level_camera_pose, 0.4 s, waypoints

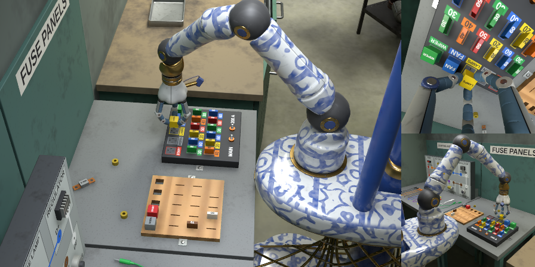R -71 1133 1304, 1 100 -1, -7 -1 -100, 25, tips 0 -19 145, 19 10 146, -19 10 146. Base. Camera 1212, 1 68 74, 100 -1 0
R482783576501600499493499400025t500500500i500500500m500500500 B500500500

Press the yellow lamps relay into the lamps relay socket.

R482785576501600500493500400011t500512494i481492491m518492491
